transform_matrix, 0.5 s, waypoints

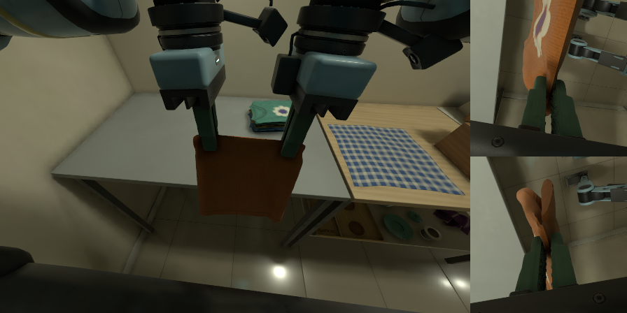R 386 -56 1085, -15 7 -99, -99 -1 15, 8. L 386 64 1086, -14 -7 -99, -99 -1 14, 7. Base. Head 6 49. Camera 209 8 1253, 66 7 -75, 10 -99 0
right matrix: -0.001 -0.989 -0.146 0.386 -0.998 -0.009 0.069 -0.056 -0.070 0.145 -0.987 1.085; gripper: 0.008
left matrix: 0.015 -0.990 -0.141 0.386 -0.998 -0.005 -0.070 0.064 0.068 0.142 -0.988 1.086; gripper: 0.007
base: 0.000 0.000 0.000
head: 0.101 0.851

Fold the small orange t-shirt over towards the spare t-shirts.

right matrix: -0.002 -0.989 -0.147 0.387 -0.997 -0.008 0.070 -0.056 -0.071 0.147 -0.987 1.085
left matrix: 0.014 -0.990 -0.143 0.387 -0.998 -0.004 -0.069 0.064 0.067 0.144 -0.987 1.085; gripper: 0.008
base: 0.001 0.000 0.000
